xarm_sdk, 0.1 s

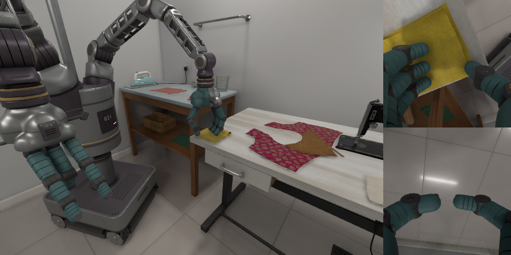R 477 -567 181, 0 -1 -100, 96 -28 0, 20, tips 0 -26 208, 37 164 206, 0 23 211, -37 164 206. L 783 3 134, 2 1 -100, -82 -57 -2, 65, tips 0 48 232, 37 -45 234, 0 -45 235, -37 -45 234. Camera 943 -834 514, -25 88 -39, 96 27 -2
right.set_servo_cartesian([477.4, -567.0, 181.1, 179.7, 0.4, 74.0])
right.set_gripper_position(86)
right.move_thumb(0.0, -25.8, 208.2)
right.move_index(36.8, 163.9, 206.1)
right.move_middle(0.0, 22.9, 210.9)
right.move_ring(-36.8, 164.2, 206.3)
left.set_servo_cartesian([783.4, 2.7, 133.9, -178.8, 0.0, -55.5])
left.set_gripper_position(274)
left.move_thumb(0.0, 48.3, 231.6)
left.move_index(36.8, -45.0, 234.4)
left.move_middle(0.0, -44.9, 234.5)
left.move_ring(-36.8, -45.4, 234.4)

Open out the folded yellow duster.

right.set_servo_cartesian([477.2, -567.0, 181.3, 179.8, 0.4, 73.9])
right.set_gripper_position(88)
right.move_thumb(0.0, -25.7, 208.3)
right.move_index(36.9, 164.8, 206.1)
right.move_middle(0.0, 23.2, 211.0)
right.move_ring(-36.9, 164.5, 205.9)
left.set_servo_cartesian([784.4, 3.9, 131.1, -178.4, 0.0, -55.4])
left.set_gripper_position(308)
left.move_thumb(0.0, 54.3, 232.6)
left.move_index(36.9, -46.6, 234.4)
left.move_middle(0.0, -46.8, 234.5)
left.move_ring(-36.9, -47.4, 234.3)
